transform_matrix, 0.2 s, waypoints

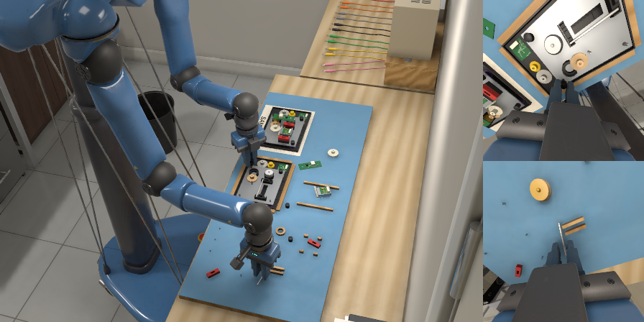R 495 -338 43, 0 0 -100, 97 -22 0, 16. L 346 46 63, 0 0 -100, -70 -71 0, 12. Base. Camera 821 -1246 1400, -26 67 -70, 95 30 -7
right matrix: 0.224 0.975 0.002 0.495 0.975 -0.224 0.001 -0.338 0.002 0.001 -1.000 0.043; gripper: 0.016
left matrix: 0.712 -0.702 0.002 0.346 -0.702 -0.712 0.001 0.046 0.001 -0.002 -1.000 0.063; gripper: 0.012
base: 0.000 0.000 0.000

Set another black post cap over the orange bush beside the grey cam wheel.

right matrix: 0.224 0.975 0.001 0.496 0.975 -0.224 0.002 -0.338 0.003 0.001 -1.000 0.039
left matrix: 0.712 -0.702 0.002 0.346 -0.702 -0.712 0.001 0.046 0.001 -0.002 -1.000 0.060; gripper: 0.000
